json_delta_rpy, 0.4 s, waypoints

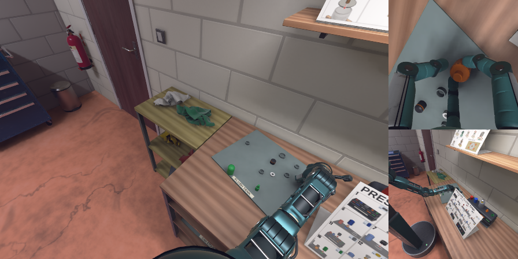R 489 -507 44, 24 -24 -94, -68 65 -34, 29, tips 0 -18 150, 22 13 152, -22 13 152. Base. Camera 112 -1 744, 71 0 -70, 0 -100 0

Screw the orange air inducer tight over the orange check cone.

{"arm": {"position": {"x": 21.0, "y": 33.8, "z": 49.4}, "rotation": {"roll": 0.0, "pitch": 0.0, "yaw": 5.5}, "grip": 0.09, "thumb": {"thumb_x": 0.0, "thumb_y": 2.3, "thumb_z": -0.7}, "index": {"index_x": -10.1, "index_y": -5.5, "index_z": -4.3}, "middle": {"middle_x": 10.2, "middle_y": -6.5, "middle_z": -4.4}}, "base": {"forward": -0.1, "left": 0.0, "turn_left": 0.1}}
